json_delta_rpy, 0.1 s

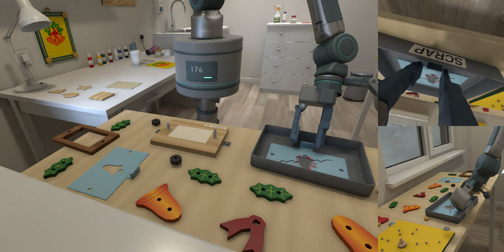R 585 394 28, 53 -12 -84, 24 97 1, 41. Base. Camera 1124 206 340, -85 -24 -47, -25 97 -3

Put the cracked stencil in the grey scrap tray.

{"arm": {"position": {"x": 1.8, "y": -4.4, "z": 14.3}, "rotation": {"roll": 0.0, "pitch": 0.0, "yaw": 1.3}}}
